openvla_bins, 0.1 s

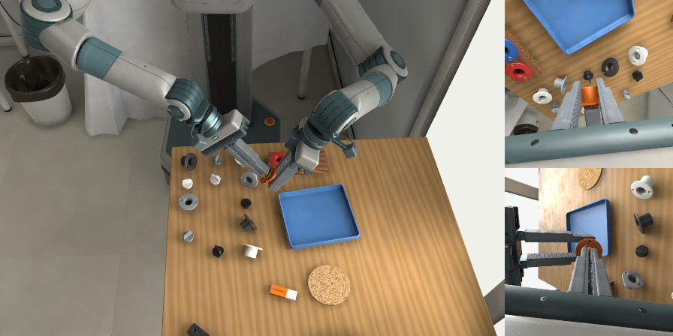R 23 5 1124, 67 59 45, -72 36 59, 3. L 56 30 1142, -45 57 69, -15 71 -68, 27. Camera 1066, 1 -58 -81

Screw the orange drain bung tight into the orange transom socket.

128 128 128 157 155 148 0 128 128 128 127 126 128 0
